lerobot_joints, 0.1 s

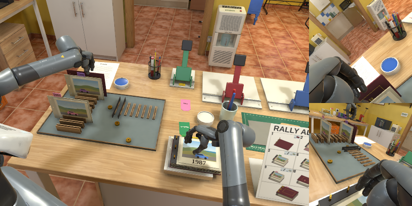R joints 45 51 -23 87 101 -77 -19, 615 -173 129, -24 32 -92, 57 81 14, 36, tips 17 20 124, 26 73 125, 6 73 125, -13 40 66. L joints 74 77 -70 80 70 -59 45, 720 445 213, 6 3 -100, -95 -30 -7, 13, tips 16 -32 123, 25 -62 125, 6 -61 125, -13 -40 67. Torso joints 555. Base. Camera 12 -329 870, 66 37 -65, 50 -86 3
{"right_j1.pos": 44.7, "right_j2.pos": 50.8, "right_j3.pos": -23.5, "right_j4.pos": 86.5, "right_j5.pos": 100.9, "right_j6.pos": -77.4, "right_j7.pos": -19.5, "right_grip.pos": 38, "right_thumb_x.pos": 16.8, "right_thumb_y.pos": 20.1, "right_thumb_z.pos": 123.7, "right_index_x.pos": 25.9, "right_index_y.pos": 72.7, "right_index_z.pos": 124.9, "right_middle_x.pos": 5.6, "right_middle_y.pos": 73.0, "right_middle_z.pos": 125.2, "right_ring_x.pos": -13.1, "right_ring_y.pos": 40.2, "right_ring_z.pos": 66.3, "left_j1.pos": 74.5, "left_j2.pos": 77.4, "left_j3.pos": -69.7, "left_j4.pos": 80.4, "left_j5.pos": 69.6, "left_j6.pos": -58.6, "left_j7.pos": 44.7, "left_grip.pos": 14, "left_thumb_x.pos": 16.4, "left_thumb_y.pos": -31.8, "left_thumb_z.pos": 123.1, "left_index_x.pos": 24.8, "left_index_y.pos": -61.8, "left_index_z.pos": 124.7, "left_middle_x.pos": 5.6, "left_middle_y.pos": -61.1, "left_middle_z.pos": 124.8, "left_ring_x.pos": -13.1, "left_ring_y.pos": -40.4, "left_ring_z.pos": 66.8, "t1.pos": 554.6, "forward.pos": 0.0, "left.pos": 0.0, "turn_left.pos": 0.0}

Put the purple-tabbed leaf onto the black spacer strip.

{"right_j1.pos": 41.5, "right_j2.pos": 53.4, "right_j3.pos": -22.1, "right_j4.pos": 90.1, "right_j5.pos": 99.6, "right_j6.pos": -73.6, "right_j7.pos": -9.8, "right_grip.pos": 38, "right_thumb_x.pos": 16.2, "right_thumb_y.pos": 19.3, "right_thumb_z.pos": 123.6, "right_index_x.pos": 26.3, "right_index_y.pos": 72.3, "right_index_z.pos": 124.9, "right_middle_x.pos": 5.6, "right_middle_y.pos": 72.6, "right_middle_z.pos": 125.1, "right_ring_x.pos": -13.4, "right_ring_y.pos": 40.8, "right_ring_z.pos": 65.6, "left_j1.pos": 73.8, "left_j2.pos": 76.9, "left_j3.pos": -70.2, "left_j4.pos": 79.4, "left_j5.pos": 67.8, "left_j6.pos": -58.3, "left_j7.pos": 46.9, "left_grip.pos": 14, "left_thumb_x.pos": 16.5, "left_thumb_y.pos": -31.8, "left_thumb_z.pos": 123.0, "left_index_x.pos": 25.3, "left_index_y.pos": -62.3, "left_index_z.pos": 124.5, "left_middle_x.pos": 5.6, "left_middle_y.pos": -61.1, "left_middle_z.pos": 124.8, "left_ring_x.pos": -13.3, "left_ring_y.pos": -40.4, "left_ring_z.pos": 66.9, "t1.pos": 554.6, "forward.pos": -0.1, "left.pos": 0.0, "turn_left.pos": 0.0}
